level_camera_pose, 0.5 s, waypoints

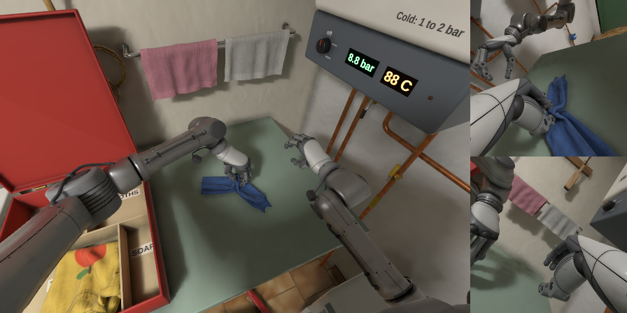R 193 526 522, -27 70 66, -27 -71 65, 36, tips 14 25 134, 25 77 136, 7 77 135, -11 77 132. L 7 622 476, 2 100 -1, -97 2 24, 2, tips 18 -47 132, 25 -65 135, 6 -65 135, -11 -61 132. Base. Head -12 46. Camera 647, 0 72 69, 100 0 0
R548632380473570566473429565036t500500500i500500500m500500500r500500500 L502656369502600499403502524002t500500500i500500500m500500500r500500500 B500500500 E500500

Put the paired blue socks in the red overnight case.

R548632380473570566472429565036 L502647369502600499403502524000t501482492i498514495m500508497r500501500
